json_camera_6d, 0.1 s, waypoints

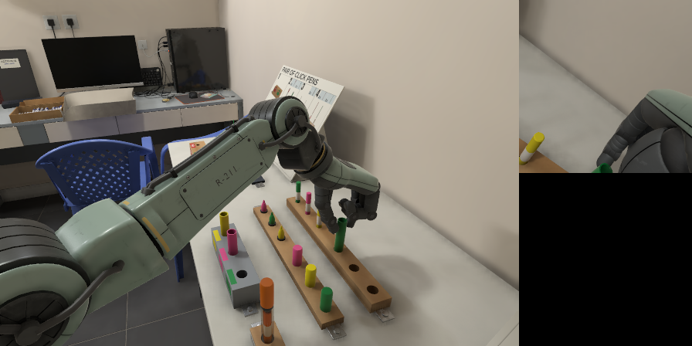R 158 94 606, 9 87 48, 94 -23 24, 5, tips 20 39 149, 21 74 150, 8 53 89, -13 48 79. Camera 450, -2 -89 -45
{"arm": {"position": [0.158, 0.094, 0.606], "rotation": [-0.325, -0.425, 0.845, 0.941, -0.234, 0.244], "gripper": 0.005, "thumb": [0.020, 0.039, 0.149], "index": [0.021, 0.074, 0.150], "middle": [0.008, 0.053, 0.089], "ring": [-0.013, 0.048, 0.079]}}

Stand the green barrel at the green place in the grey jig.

{"arm": {"position": [0.157, 0.087, 0.602], "rotation": [-0.319, -0.422, 0.849, 0.943, -0.231, 0.239], "gripper": 0.002, "thumb": [0.020, 0.040, 0.148], "index": [0.021, 0.073, 0.149], "middle": [0.008, 0.053, 0.089], "ring": [-0.013, 0.049, 0.079]}}
